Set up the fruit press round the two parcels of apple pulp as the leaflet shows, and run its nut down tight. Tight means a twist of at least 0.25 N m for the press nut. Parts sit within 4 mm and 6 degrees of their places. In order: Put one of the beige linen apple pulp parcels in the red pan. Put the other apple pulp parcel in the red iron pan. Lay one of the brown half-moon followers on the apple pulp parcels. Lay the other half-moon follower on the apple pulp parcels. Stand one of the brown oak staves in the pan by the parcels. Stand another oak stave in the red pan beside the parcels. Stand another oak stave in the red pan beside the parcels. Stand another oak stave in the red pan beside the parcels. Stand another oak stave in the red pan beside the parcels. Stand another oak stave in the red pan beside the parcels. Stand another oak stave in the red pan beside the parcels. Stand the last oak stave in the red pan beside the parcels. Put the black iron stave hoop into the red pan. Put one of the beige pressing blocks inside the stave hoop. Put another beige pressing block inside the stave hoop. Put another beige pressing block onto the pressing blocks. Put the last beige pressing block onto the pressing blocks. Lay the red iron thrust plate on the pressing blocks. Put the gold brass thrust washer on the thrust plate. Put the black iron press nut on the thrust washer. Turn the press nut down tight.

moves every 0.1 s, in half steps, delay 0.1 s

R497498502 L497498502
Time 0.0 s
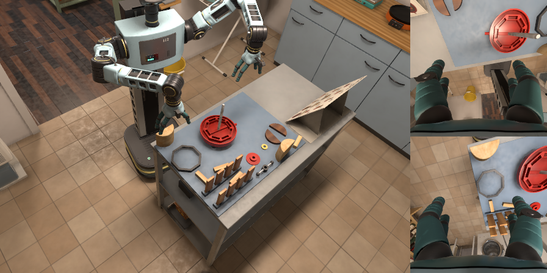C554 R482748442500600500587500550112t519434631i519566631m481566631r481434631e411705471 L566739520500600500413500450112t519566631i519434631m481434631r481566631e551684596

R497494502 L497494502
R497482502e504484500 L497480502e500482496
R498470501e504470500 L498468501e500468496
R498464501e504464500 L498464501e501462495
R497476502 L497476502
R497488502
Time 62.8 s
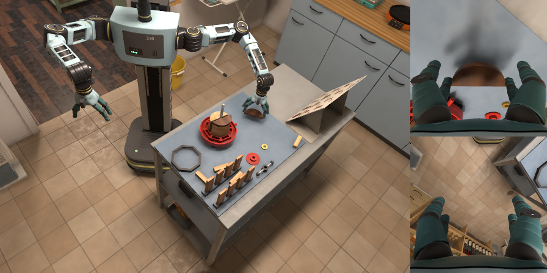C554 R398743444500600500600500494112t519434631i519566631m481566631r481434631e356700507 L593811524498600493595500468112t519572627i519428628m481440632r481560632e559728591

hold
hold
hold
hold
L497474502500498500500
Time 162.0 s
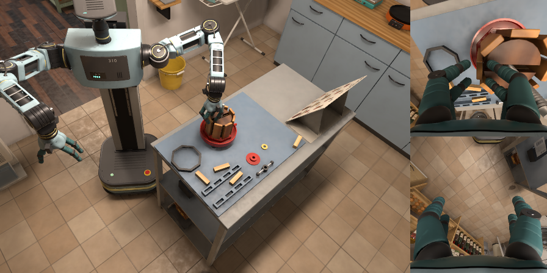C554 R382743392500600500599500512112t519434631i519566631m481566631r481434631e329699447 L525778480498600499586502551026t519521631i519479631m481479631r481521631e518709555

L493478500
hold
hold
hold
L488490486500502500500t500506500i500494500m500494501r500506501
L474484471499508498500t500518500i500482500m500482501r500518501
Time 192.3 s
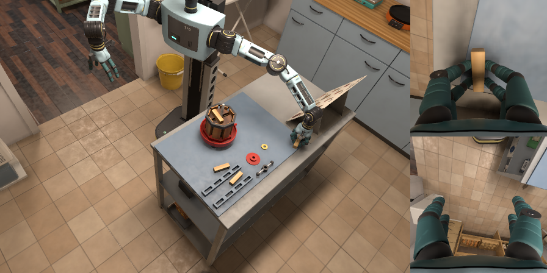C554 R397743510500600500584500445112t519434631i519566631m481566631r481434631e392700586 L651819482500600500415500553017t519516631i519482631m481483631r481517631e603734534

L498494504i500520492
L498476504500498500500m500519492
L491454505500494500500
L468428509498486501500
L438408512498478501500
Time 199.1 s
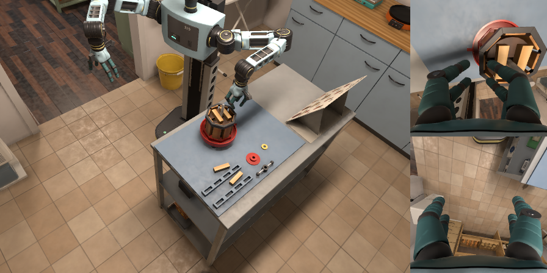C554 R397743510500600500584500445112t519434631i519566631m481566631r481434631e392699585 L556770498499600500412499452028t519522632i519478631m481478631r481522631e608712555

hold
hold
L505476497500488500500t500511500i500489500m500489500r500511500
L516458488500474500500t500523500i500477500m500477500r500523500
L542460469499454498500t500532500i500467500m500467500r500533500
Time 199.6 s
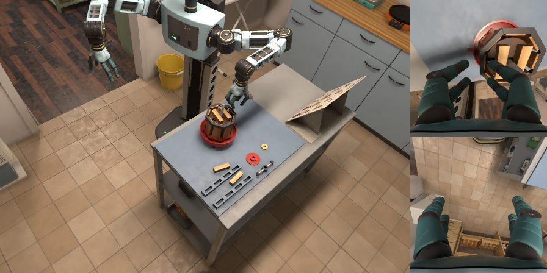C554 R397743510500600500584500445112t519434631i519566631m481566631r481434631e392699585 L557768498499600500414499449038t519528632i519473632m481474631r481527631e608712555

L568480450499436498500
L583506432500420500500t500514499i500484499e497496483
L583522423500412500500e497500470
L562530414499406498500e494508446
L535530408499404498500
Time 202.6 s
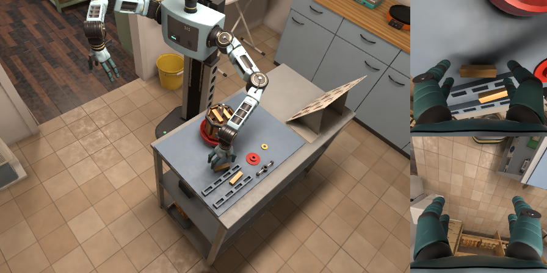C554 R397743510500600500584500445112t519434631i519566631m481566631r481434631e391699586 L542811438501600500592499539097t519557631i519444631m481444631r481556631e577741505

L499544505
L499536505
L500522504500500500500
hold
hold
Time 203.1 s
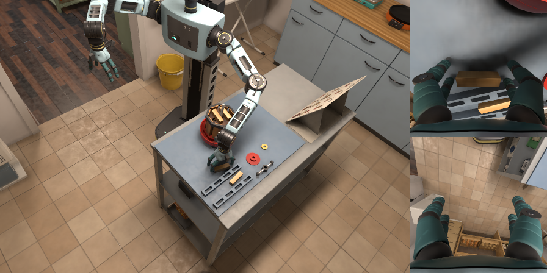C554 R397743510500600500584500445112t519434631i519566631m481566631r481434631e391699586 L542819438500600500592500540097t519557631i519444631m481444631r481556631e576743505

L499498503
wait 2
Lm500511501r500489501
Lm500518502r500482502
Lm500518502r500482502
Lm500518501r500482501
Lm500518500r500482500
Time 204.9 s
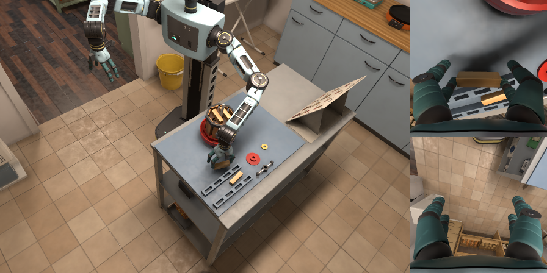C554 R397743510500600500584500445112t519434631i519566631m481566631r481434631e391699586 L541810439500600500595500531097t519557631i519444631m481453633r481548633e578740505

L431416569500584500500
L419432581502592499500
L415446585502598499500
L418452586502600499500
L420456585503602501500
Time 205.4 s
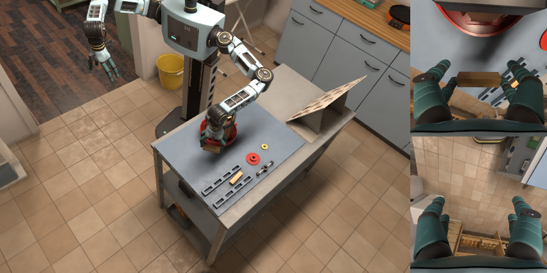C554 R397743510500600500584500445112t519434631i519566631m481566631r481434631e392699586 L527793452501600499596499472097t519557631i519444631m481453633r481548633e582735507

L420458582503602501500
L421458580503602501500
L426458579503602501500
L436452582502602499500
L450446586502602499500
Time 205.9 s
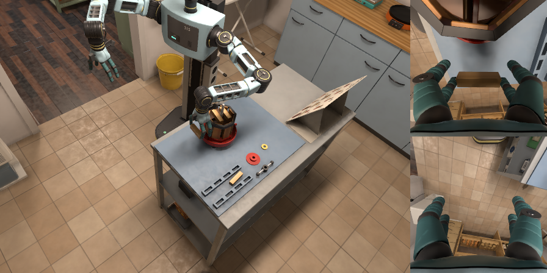C554 R397743510500600500584500445112t519434631i519566631m481566631r481434631e392699586 L511785469500600499552499415097t519557631i519444631m481453633r481548633e579735505

L477438589502602499500
L503432590503602501500
L537430585503602501500
L564430576503600501500
L584430570502598499500
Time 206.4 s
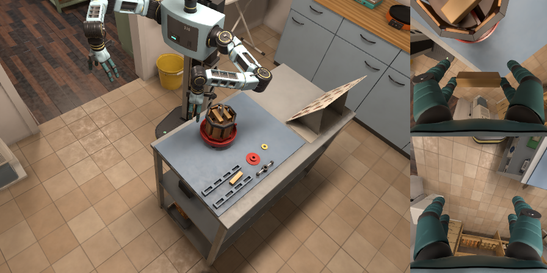C554 R397743510500600500584500445112t519434631i519566631m481566631r481434631e392699586 L507772487500600499480499402097t519557631i519444631m481453633r481548633e580733505

L594436564502594499500
L601462555502586499500
L601496544503574498500e577446615
L580530523503556498500
L551550505502538499500
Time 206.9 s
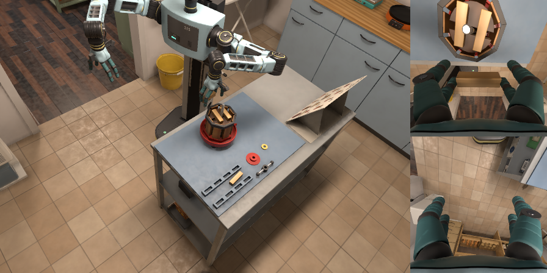C554 R397743510500600500584500445112t519434631i519566631m481566631r481434631e392699586 L527762499500600499424499435097t519557631i519444631m481453633r481548633e598720524

L524544498
hold
hold
hold
hold
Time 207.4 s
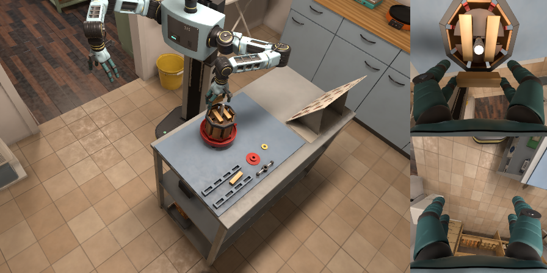C554 R397743509500600500584500445112t519434631i519566631m481566631r481434631e392699585 L533769499500600500414500449097t519557631i519444631m481453633r481548633e602717532

hold
L511500482503502501500
L521502465
L531506450505502501500
L533508449505500501500
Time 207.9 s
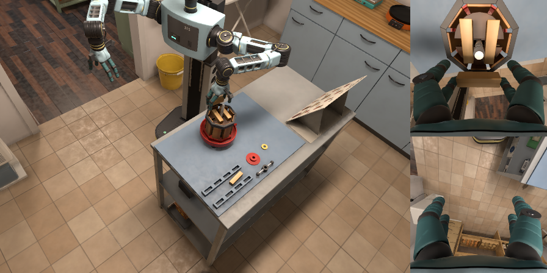C554 R397743510500600500584500445112t519434631i519566631m481566631r481434631e392699585 L535769497500600501414500449097t519557631i519444631m481453633r481548633e602717532

L525518463
L512524481
L504520495
L501510502
hold
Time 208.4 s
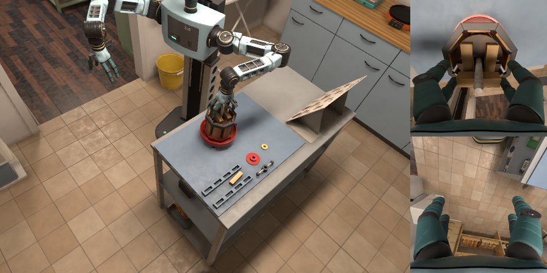C554 R397743510500600500584500445112t519434631i519566631m481566631r481434631e392699586 L539773489499600504414501450097t519557631i519444631m481453633r481548633e602717532

hold
hold
Lm500509500r500491500
Lm500499500r500499500
Lt500502500i500498500m500498500r500502500
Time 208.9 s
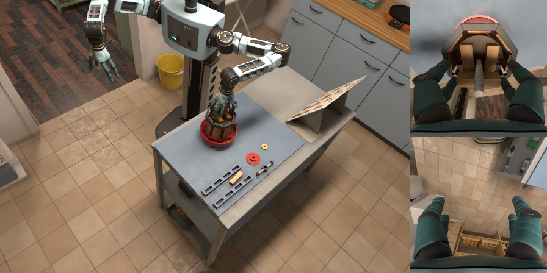C554 R397743510500600500584500445112t519434631i519566631m481566631r481434631e392699586 L539774489499600503414501450097t519557631i519444631m481452633r481548632e602717532

Lt500503500i500497500m500497500r500503500
Lt500502500
hold
Lm500494500r500506500
Lm500493499r500507499
L499498503m500493499r500507499
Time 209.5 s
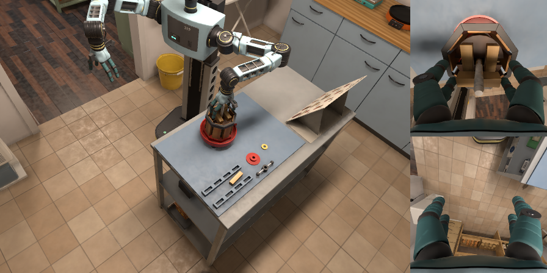C554 R397743510500600500584500445112t519434631i519566631m481566631r481434631e392699586 L539774489499600503414501450102t519559631i519441631m481448633r481552632e602717532

Lm500495499
L499496503m500497499r500503499
hold
L499488503
L499476503
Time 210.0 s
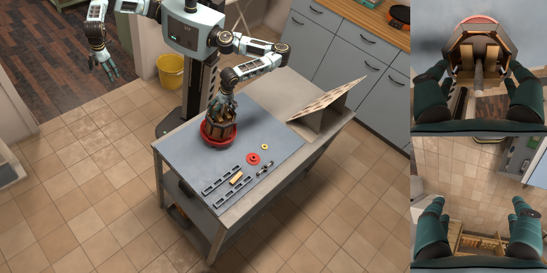C554 R397743510500600500584500445112t519434631i519566631m481566631r481434631e392699586 L539773489499600503414501450102t519559631i519441631m481441631r481559631e602717532

L500460500
L502448492497500499500
L509462467496498498500
L524494429493494495500
L535528397489490493500
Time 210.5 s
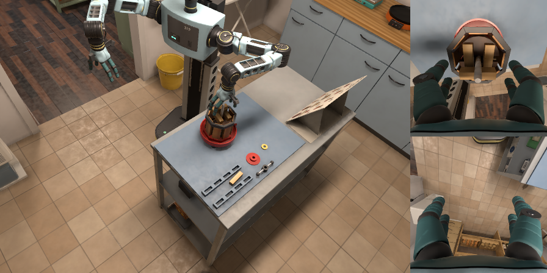C554 R397743510500600500584500445112t519434631i519566631m481566631r481434631e392699586 L540766487499600502414500449102t519559631i519441631m481441631r481559631e602717531

L543546378485486490500
L545552373482484489500
L546552375481484488500
L546552375479484487500
L546552375478484485500
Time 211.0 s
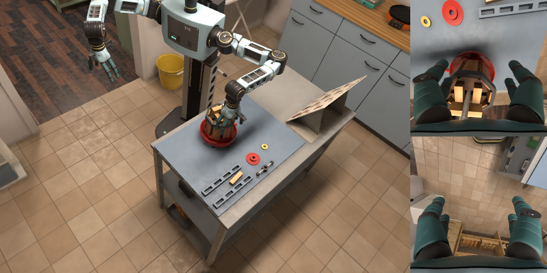C554 R397743510500600500584500445112t519434631i519566631m481566631r481434631e392699586 L548774462505600495419501441102t519559631i519441631m481441631r481559631e597722522

L545552373478484485500
L545552373479484484500
L543556374479484484500
L542562379481484483500e430540441
L538578393482486485500e426542448
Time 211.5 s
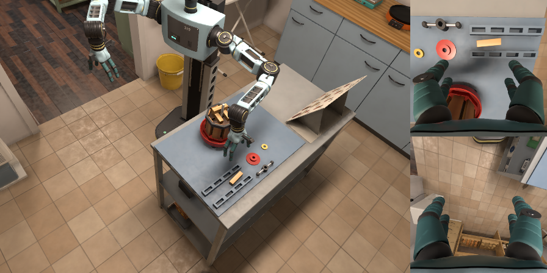C554 R397743510500600500584500445112t519434631i519566631m481566631r481434631e391699586 L557785435516597484427500432102t519559631i519441631m481441631r481559631e587731511

L530596416485488486500e427544457
L521604444487492489500e438546468
L511596471e455538482
L505568488493498495500
L502538499
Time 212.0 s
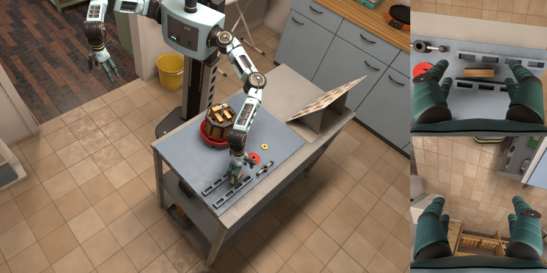C554 R397743510500600500584500445112t519434631i519566631m481566631r481434631e391699586 L563805417525594478433501426102t519559631i519441631m481441631r481559631e573740502

hold
hold
hold
L500516504t500499500i500501500r500499500
L500534504t500493501i500511502m500511502r500489502
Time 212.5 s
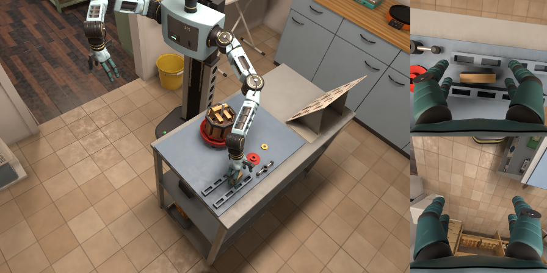C554 R397743510500600500584500445112t519434631i519566631m481566631r481434631e391699586 L564810417526594476433500426102t519559631i519441631m481441631r481559631e572741502

L501542506t500497500i500503500m500503500r500498500
L500536504t500491501i500514502m500515502r500485502
L500520504t500502499i500497499m500497499r500503499
hold
hold
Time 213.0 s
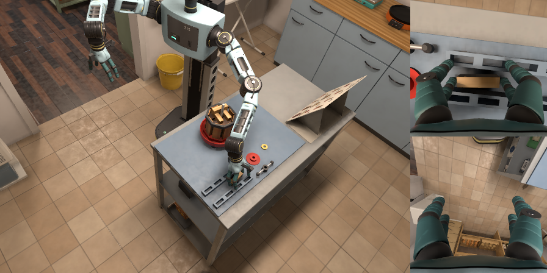C554 R397743510500600500584500445112t519434631i519566631m481566631r481434631e391699586 L564817417526594476433500426086t519552632i519450633m481450633r481550633e570744502

L498498504
hold
hold
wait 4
Lm500511501r500489501
Lm500518502r500482502
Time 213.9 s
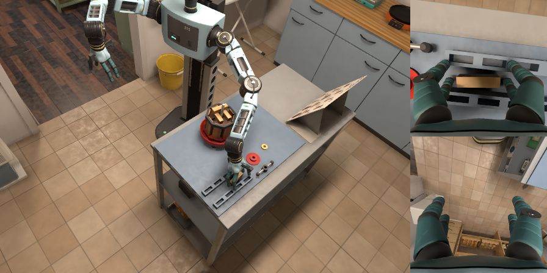C554 R397743510500600500584500445112t519434631i519566631m481566631r481434631e391699586 L564817417526594476433500426097t519557631i519444631m481444631r481556631e570744502

Lm500518502r500482502
Lm500518501r500482501
Lm500518500r500482500
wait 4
L500476504
L500452504500502500500
L500416507500506500500
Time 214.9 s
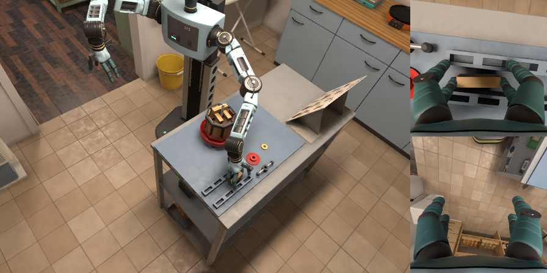C554 R397743510500600500584500445112t519434631i519566631m481566631r481434631e391699586 L564815417526594476433500426097t519557631i519444631m481452633r481547633e570744502

L498388513500508500500
L492372530500512500500
L487370554500514500500
L480386583500516500500
L476402603500518500500
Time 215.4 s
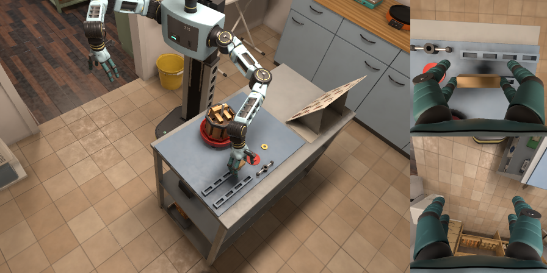C554 R397743510500600500584500445112t519434631i519566631m481566631r481434631e391699586 L562793423524593474427500431097t519557631i519443631m481452633r481547633e580735506

L472420620503520501500
L469428628503520501500
L469432631503518501500
L467434632503518501500
L469434631504516500500
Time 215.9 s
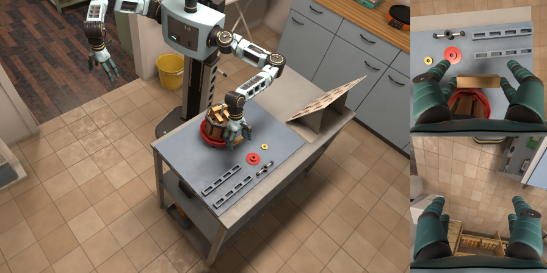C554 R397743510500600500584500445112t519434631i519566631m481566631r481434631e391699586 L556776447521593469418499442097t519557631i519444631m481452633r481547633e595724520

L468440626504514500500e531472558
L473460605
L478484579503506501500
L487498546
L494502522
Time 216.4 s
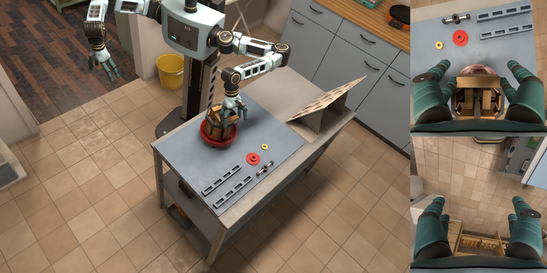C554 R397743510500600500584500445112t519434631i519566631m481566631r481434631e392699585 L551767469518593468414500449097t519557631i519444631m481452633r481547633e602717532

hold
L498500504503500501500
hold
hold
L489498520
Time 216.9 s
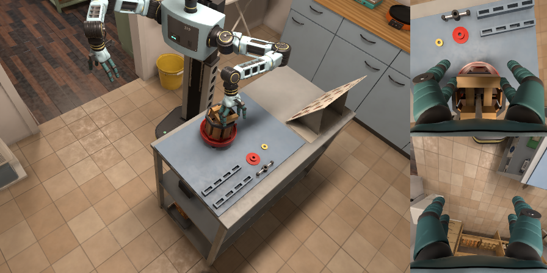C554 R397743510500600500584500445112t519434631i519566631m481566631r481434631e392699586 L550768471518594469414500450097t519557631i519444631m481452633r481547633e602717533

L479500540
L469502555
L468506557
L475516542502500499500
L486524524
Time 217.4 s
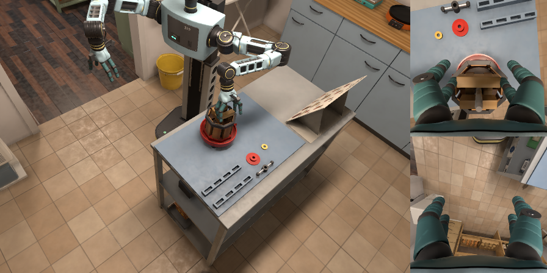C554 R397743510500600500584500445112t519434631i519566631m481566631r481434631e392699586 L545768479518593469414500450097t519557631i519444631m481452633r481547633e603716533

L493522508
hold
hold
hold
hold
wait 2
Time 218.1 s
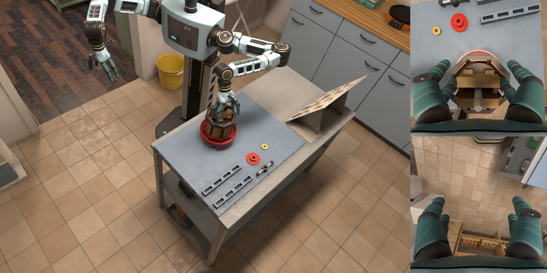C554 R397743510500600500584500445112t519434631i519566631m481566631r481434631e392699586 L544772480518594470414501450097t519557631i519444631m481452633r481547633e602717532

L501500502
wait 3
Lm500509500r500491500
Lm500501500r500500501
Lt500502500i500498500m500498500r500502500
Lt500504500i500496500m500496500r500504500
Lt500503500i500498500
Lr500502500
Lm500494500r500506500
Lm500494499r500507499
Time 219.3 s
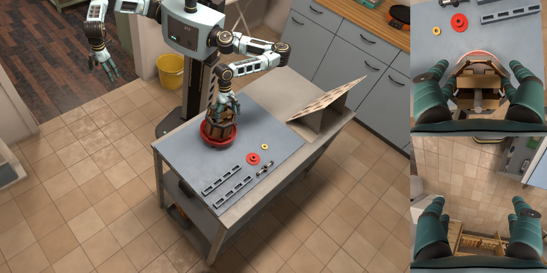C554 R397743510500600500584500445112t519434631i519566631m481566631r481434631e392699585 L544772480518594470414501450103t519560631i519441631m481449632r481551633e602717532

Lm500494499
Lm500496499r500504499
Lt500499500i500499500m500497499
hold
L500488504
L500468504
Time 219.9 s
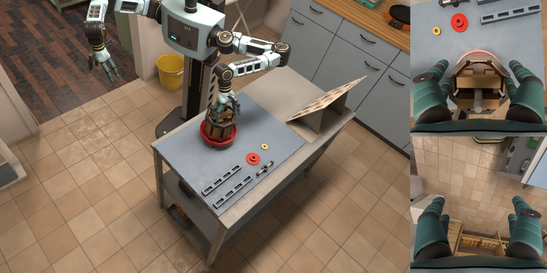C554 R397743510500600500584500445112t519434631i519566631m481566631r481434631e392699586 L544772480518594470414501450103t519559631i519440631m481441631r481559632e602717532

L501450502
L502440496
L502448496
hold
L500486500
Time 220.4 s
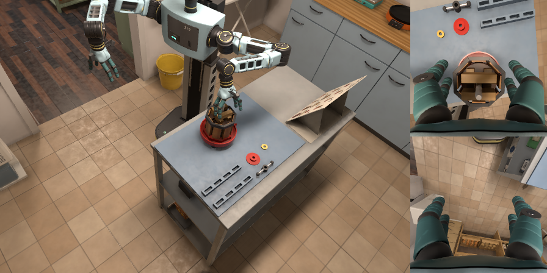C554 R397743510500600500584500445112t519434631i519566631m481566631r481434631e392699586 L545763480518594470414500450103t519559631i519440631m481441631r481559632e602717532

hold
hold
hold
L515500494500498500500t500493500i500506500m500506500r500495499
L531508482504496502500t500487500i500512500m500512500r500489499
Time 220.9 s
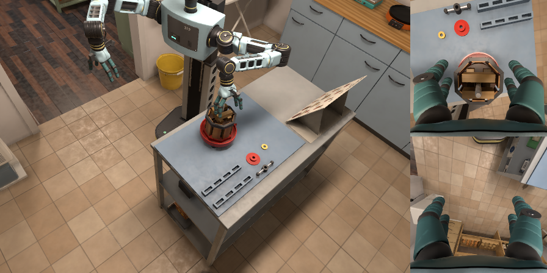C554 R397743510500600500584500445112t519434631i519566631m481566631r481434631e392699585 L545762479518594470414501450103t519559631i519440631m481441631r481559632e602717532

L556534466507494505500t500487500m500512500r500489500e509496525
L574564453512492509500t500488500i500511500m500512500r500488500
L590586444516488512500t500487500i500511500m500512500r500488500
L597594440519486512500t500487500i500512500m500512500r500488500
L599596439520484514500t500488500i500511500m500512500r500488500
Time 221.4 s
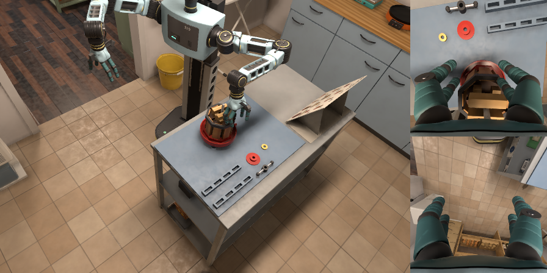C554 R397743510500600500584500445112t519434631i519566631m481566631r481434631e392699586 L558773470514597479417501445066t519539631i519456631m481458631r481542631e604716536

L599596439518484515500t500489500i500511500m500512500r500488500
L599598439516484516500t500495500i500512500m500511500r500489500
L597598440515486514500t500496500i500506500m500505500r500495500
L587606446514488513500i500505500m500505500r500495500
L573610454510490510500t500497499i500504499m500504499r500496499
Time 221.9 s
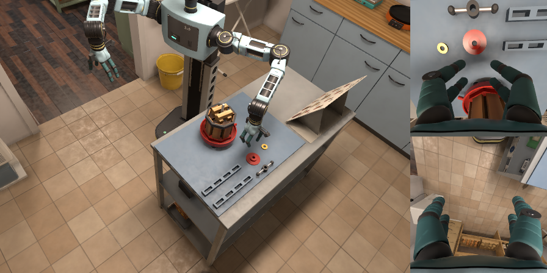C554 R397743510500600500584500445112t519434631i519566631m481566631r481434631e391699586 L578794457504600495423500436041t519527631i519470631m481471631r481529631e602718531

L548602470506492506500t500492498i500513497m500513497r500487497
L527584487502496503500t500500501i500502500m500501500r500499500
L510552497t500502501
Li500496501
L499506503
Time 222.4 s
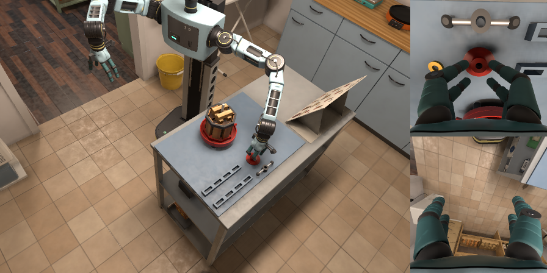C554 R397743510500600500584500445112t519434631i519566631m481566631r481434631e391699586 L586812452500600501426500433034t519525631i519475631m481476631r481524631e597725521

hold
hold
hold
L499516503
L499534503
L499542503
